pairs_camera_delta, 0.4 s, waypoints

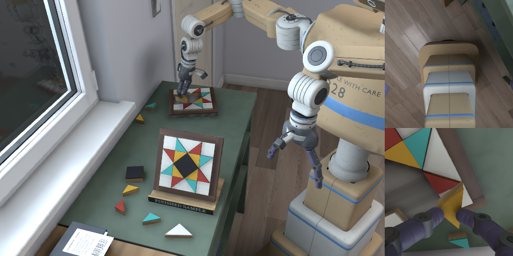R -40 -146 1544, -16 73 67, -45 55 -71, 12, tips 0 -13 146, 0 15 147. L 262 104 940, 3 80 60, -66 -43 61, 126, tips 0 75 146, 0 -74 147. Base. Camera 1730, -3 -80 -60

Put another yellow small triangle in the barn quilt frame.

R: position x=+60 y=-39 z=+71 rotation rx=+0.3 ry=+10.8 rz=+7.7 grip=-12 thumb thumb_x=+0 thumb_y=+9 thumb_z=-4 index index_x=+0 index_y=-12 index_z=-5 | L: position x=+0 y=+0 z=+0 | base forward=+0 left=+0 turn_left=+0.0
